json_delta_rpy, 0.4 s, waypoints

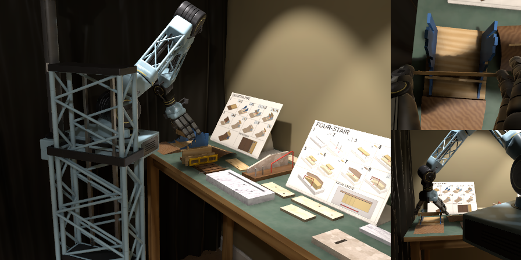R 702 7 933, 35 -26 -90, -57 -82 2, 152, tips 0 -92 176, 30 104 172, 0 89 178, -30 113 167. Camera -1328 -897 1505, 90 37 -25, 38 -92 1

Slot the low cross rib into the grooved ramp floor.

{"arm": {"position": {"x": 0.0, "y": -0.5, "z": -11.7}, "rotation": {"roll": -0.2, "pitch": -0.3, "yaw": -2.3}, "grip": 0.94, "thumb": {"thumb_x": 0.0, "thumb_y": 4.0, "thumb_z": 2.0}, "middle": {"middle_x": 0.0, "middle_y": -7.1, "middle_z": 2.4}, "ring": {"ring_x": 0.0, "ring_y": 1.1, "ring_z": -0.6}}}
